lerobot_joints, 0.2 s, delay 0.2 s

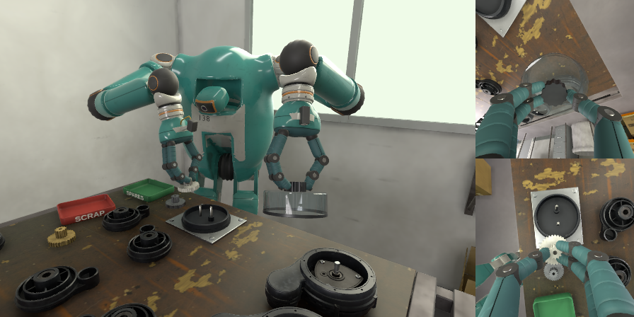R joints 69 30 -50 94 -115 87 -82, 493 4 96, 16 27 -95, 86 -52 0, 7, tips 0 -14 145, 12 10 145, -12 9 146. L joints 67 47 -36 80 -125 93 143, 619 259 147, 35 2 -94, -30 95 -9, 29, tips 0 24 145, 12 -23 146, -12 -22 146. Torso joints 483. Base. Camera 1113 226 325, -95 -15 -27, -15 99 1
{"right_j1.pos": 69.4, "right_j2.pos": 30.4, "right_j3.pos": -49.8, "right_j4.pos": 93.8, "right_j5.pos": -115.2, "right_j6.pos": 87.3, "right_j7.pos": -81.9, "right_grip.pos": 6, "right_thumb_x.pos": 0.0, "right_thumb_y.pos": -14.5, "right_thumb_z.pos": 144.6, "right_index_x.pos": 11.5, "right_index_y.pos": 9.8, "right_index_z.pos": 145.5, "right_middle_x.pos": -11.5, "right_middle_y.pos": 9.4, "right_middle_z.pos": 146.0, "left_j1.pos": 67.0, "left_j2.pos": 46.5, "left_j3.pos": -35.8, "left_j4.pos": 80.3, "left_j5.pos": -124.8, "left_j6.pos": 92.6, "left_j7.pos": 142.9, "left_grip.pos": 23, "left_thumb_x.pos": 0.0, "left_thumb_y.pos": 24.2, "left_thumb_z.pos": 145.0, "left_index_x.pos": 11.5, "left_index_y.pos": -22.8, "left_index_z.pos": 146.2, "left_middle_x.pos": -11.5, "left_middle_y.pos": -21.6, "left_middle_z.pos": 146.4, "t1.pos": 482.6, "forward.pos": 0.0, "left.pos": 0.0, "turn_left.pos": 0.0}

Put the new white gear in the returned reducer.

{"right_j1.pos": 74.0, "right_j2.pos": 23.2, "right_j3.pos": -51.6, "right_j4.pos": 80.2, "right_j5.pos": -115.3, "right_j6.pos": 83.7, "right_j7.pos": -87.5, "right_grip.pos": 0, "right_thumb_x.pos": 0.0, "right_thumb_y.pos": -5.4, "right_thumb_z.pos": 141.2, "right_index_x.pos": 11.5, "right_index_y.pos": 3.0, "right_index_z.pos": 142.5, "right_middle_x.pos": -11.5, "right_middle_y.pos": 1.1, "right_middle_z.pos": 142.6, "left_j1.pos": 66.9, "left_j2.pos": 46.5, "left_j3.pos": -35.8, "left_j4.pos": 80.3, "left_j5.pos": -124.8, "left_j6.pos": 92.6, "left_j7.pos": 142.9, "left_grip.pos": 12, "left_thumb_x.pos": 0.0, "left_thumb_y.pos": -1.9, "left_thumb_z.pos": 134.0, "left_index_x.pos": 11.5, "left_index_y.pos": -0.9, "left_index_z.pos": 138.2, "left_middle_x.pos": -11.5, "left_middle_y.pos": -2.6, "left_middle_z.pos": 140.0, "t1.pos": 482.6, "forward.pos": 0.0, "left.pos": 0.0, "turn_left.pos": 0.0}
